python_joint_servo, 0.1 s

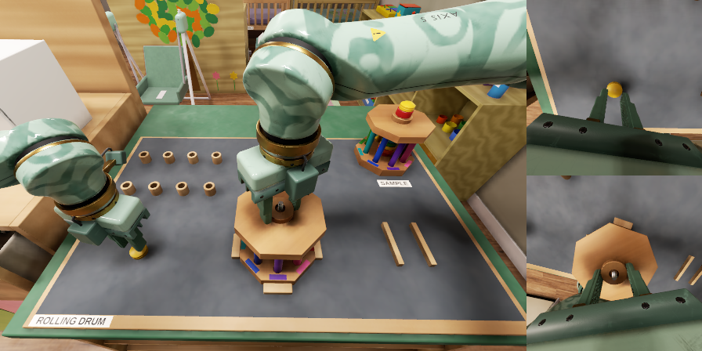R joints 123 19 -97 114 -104 99 33, 406 -27 147, 1 0 -100, 49 -87 0, 42. L joints 118 60 -113 133 -119 93 31, 398 242 52, 1 0 -100, -22 -98 0, 24. Torso joints 227. Base. Head 0 46. Camera 196 0 441, 69 0 -73, 0 -100 0
right.servo_j([2.141, 0.330, -1.686, 1.985, -1.812, 1.731, 0.574])
right.gripper.move(0.042)
left.servo_j([2.062, 1.052, -1.965, 2.314, -2.078, 1.623, 0.536])
left.gripper.move(0.024)
torso.move(0.227)
base.move(0.000, 0.000, 0.000)
head.move(0.000, 0.811)

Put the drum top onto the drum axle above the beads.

right.servo_j([2.140, 0.330, -1.686, 1.985, -1.813, 1.729, 0.575])
right.gripper.move(0.032)
